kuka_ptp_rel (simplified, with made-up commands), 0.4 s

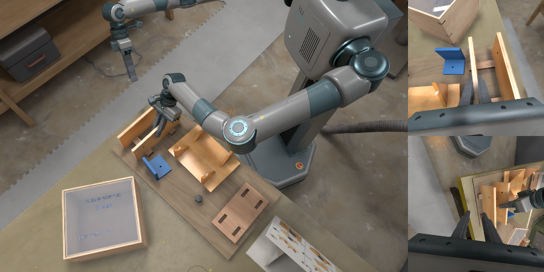R joints 61 34 -42 70 -98 93 -159, 737 -241 194, 5 50 -87, -10 86 49, 36. L joints 77 6 -97 79 -131 86 105, 725 -5 94, 46 22 -86, 43 -90 0, 12. Torso joints 844. Base. Camera 772 588 1254, -18 -39 -90, -93 38 2

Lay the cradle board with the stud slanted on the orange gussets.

R: PTP_REL {A1 -0.12, A2 0.06, A3 0.01, A4 0.16, A5 -0.01, A6 -0.08, A7 0.04}
L: PTP_REL {A1 2.92, A2 1.22, A3 0.65, A4 3.21, A5 2.58, A6 1.73, A7 -0.60}
L: GRIP(0.0)
SET_torso({t1 1.1})
